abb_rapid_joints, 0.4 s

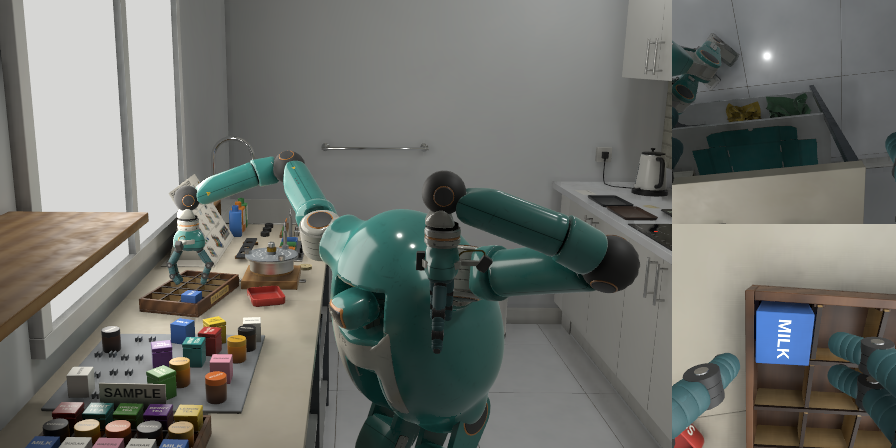R joints 86 137 -93 100 -67 72 -154, 220 -647 102, 0 0 -100, 68 -73 0, 56, tips 0 -37 146, 12 36 146, -12 36 147. L joints 127 117 -72 129 -53 110 88, 267 359 272, -1 0 -100, 76 65 0, 126, tips 0 75 145, 12 -74 147, -12 -74 147. Torso joints 441. Base. Camera 1133 1155 722, -61 -76 -23, -78 63 0
T_ROB_R: MoveAbsJ [86.2,136.7,-93.4,100.4,-66.6,72.4,-154.5], vmax, fine, tool0;
T_ROB_R: g_MoveTo 56.2;
T_ROB_R: Set_thumb [0.0,-37.3,145.5];
T_ROB_R: Set_index [11.5,35.9,146.5];
T_ROB_R: Set_middle [-11.5,36.1,146.6];
T_ROB_L: MoveAbsJ [127.2,116.7,-71.5,129.5,-52.8,109.6,87.7], vmax, fine, tool0;
T_ROB_L: g_MoveTo 126.1;
T_ROB_L: Set_thumb [0.0,75.1,145.4];
T_ROB_L: Set_index [11.5,-74.0,146.6];
T_ROB_L: Set_middle [-11.5,-74.0,146.6];
Set_torso [441.5];
Set_base [0.0,0.0,0.0];

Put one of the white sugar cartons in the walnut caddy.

T_ROB_R: MoveAbsJ [86.2,136.7,-93.4,100.2,-66.6,72.4,-154.5], vmax, fine, tool0;
T_ROB_R: g_MoveTo 56.8;
T_ROB_R: Set_thumb [0.0,-37.6,145.6];
T_ROB_R: Set_index [11.5,36.3,146.5];
T_ROB_R: Set_middle [-11.5,36.5,146.6];
T_ROB_L: MoveAbsJ [127.2,116.6,-71.5,129.5,-52.8,109.6,87.8], vmax, fine, tool0;
Set_base [-4.3,2.3,6.5];
